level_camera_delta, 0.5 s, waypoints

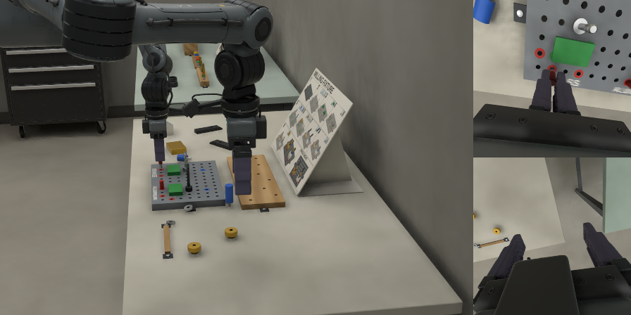R 0 486 1179, 0 100 0, 4 0 -100, 94. L -245 729 1944, 0 100 0, 12 0 -99, 10. Base. Camera 793, -1 35 93, 100 2 0

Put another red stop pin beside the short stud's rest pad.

L500507500500500500490 B500500500
